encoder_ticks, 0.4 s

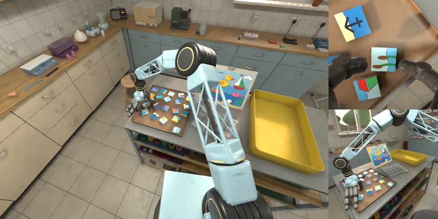R joints -18 58 31 79 -24 64 -67, 633 448 44, -23 -9 -97, -50 86 4, 48, tips 0 -37 158, 30 122 159, 0 35 161, -30 125 157. Torso joints 578. Base. Camera 15 214 844, 62 8 -78, 13 -99 0
1840,2710,2399,2950,1772,2774,1281,48,0,-37,158,30,122,159,0,35,161,-30,125,157,578,0,0,2048

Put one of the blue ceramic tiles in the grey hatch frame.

1840,2717,2398,2952,1770,2762,1281,49,0,-37,158,30,125,156,0,36,161,-30,125,157,578,0,0,2048
